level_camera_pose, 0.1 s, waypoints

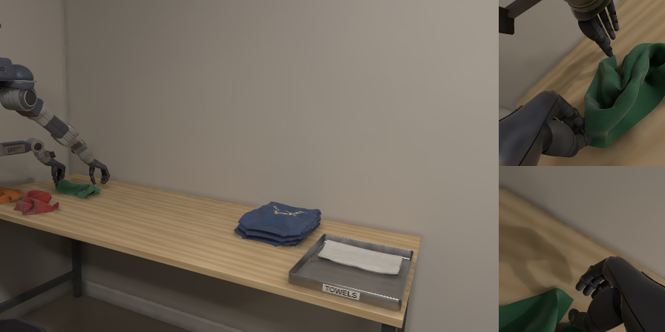R -800 556 2229, 0 100 0, 67 0 74, 29, tips 15 25 124, 21 69 126, 4 69 126, -13 69 122, -28 71 109. L -988 553 2165, -1 100 0, -52 -1 -85, 0, tips 15 -40 125, 21 -52 126, 4 -51 125, -13 -47 122, -27 -49 110. Base. Camera 607, 1 19 98, 100 -5 0
R300639807500600500567500574029t500500500i500500500m500500500r500500500l500500500 L253638791499600500448499415000t500500500i500500500m500500500r500500500l500500500 B500500500

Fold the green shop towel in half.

R299646808500600501567500574030t500499501i500499500m500499500 L253638791500600500449500414000t502486495i499510497m500502499r500499500
